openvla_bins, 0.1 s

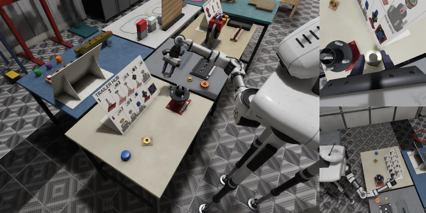R 44 -216 1194, -35 83 44, -72 -54 44, 47. Base. Camera 944, 0 -64 -77

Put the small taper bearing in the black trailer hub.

138 133 112 128 128 128 79 128 128 128
